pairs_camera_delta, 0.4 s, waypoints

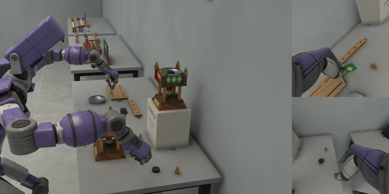R -27 235 1186, -10 63 77, 92 35 -17, 24, tips 15 20 125, 15 74 125, 6 43 74, -10 40 66. L -211 -64 1938, -1 91 40, -100 0 -3, 0, tips 15 -39 124, 17 -53 126, 6 -44 66, -10 -41 58. Base. Camera 833, 2 -92 -40

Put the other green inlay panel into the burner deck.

R: position x=+1 y=-5 z=+31 rotation rx=+7.8 ry=-12.3 rz=-3.0 grip=+1 thumb thumb_x=+0 thumb_y=+0 thumb_z=+0 index index_x=+0 index_y=+0 index_z=+0 middle middle_x=+0 middle_y=+0 middle_z=+0 ring ring_x=+0 ring_y=+0 ring_z=+0 | L: position x=+10 y=+6 z=-99 rotation rx=-0.7 ry=+10.6 rz=+3.7 thumb thumb_x=+1 thumb_y=-10 thumb_z=-3 index index_x=+2 index_y=+11 index_z=-4 middle middle_x=+0 middle_y=+0 middle_z=-2 ring ring_x=+0 ring_y=-2 ring_z=-2
